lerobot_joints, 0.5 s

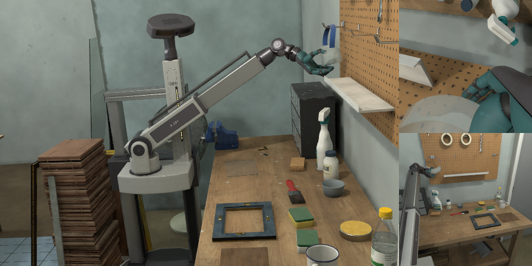R joints -92 121 304 147 62 40, 147 857 481, 56 80 23, 0 27 -96, 62, tips 15 6 121, 21 84 123, 4 84 123, -13 84 120, -28 84 106. Torso joints 522. Camera 2014 525 745, -95 -12 -27, -9 99 -10
{"j1.pos": -92.1, "j2.pos": 121.0, "j3.pos": 304.1, "j4.pos": 147.5, "j5.pos": 62.1, "j6.pos": 39.7, "grip.pos": 67, "thumb_x.pos": 15.3, "thumb_y.pos": 6.5, "thumb_z.pos": 121.4, "index_x.pos": 21.1, "index_y.pos": 83.9, "index_z.pos": 123.1, "middle_x.pos": 3.9, "middle_y.pos": 83.9, "middle_z.pos": 123.0, "ring_x.pos": -12.8, "ring_y.pos": 83.8, "ring_z.pos": 119.8, "little_x.pos": -28.0, "little_y.pos": 83.7, "little_z.pos": 105.9, "t1.pos": 522.1}

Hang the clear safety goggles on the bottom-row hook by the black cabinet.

{"j1.pos": -92.1, "j2.pos": 121.4, "j3.pos": 295.6, "j4.pos": 147.5, "j5.pos": 62.4, "j6.pos": 39.5, "grip.pos": 65, "thumb_x.pos": 15.4, "thumb_y.pos": 8.9, "thumb_z.pos": 122.3, "index_x.pos": 21.1, "index_y.pos": 84.8, "index_z.pos": 123.0, "middle_x.pos": 4.0, "middle_y.pos": 84.7, "middle_z.pos": 123.0, "ring_x.pos": -12.8, "ring_y.pos": 86.0, "ring_z.pos": 119.0, "little_x.pos": -28.0, "little_y.pos": 86.4, "little_z.pos": 104.7, "t1.pos": 522.1}
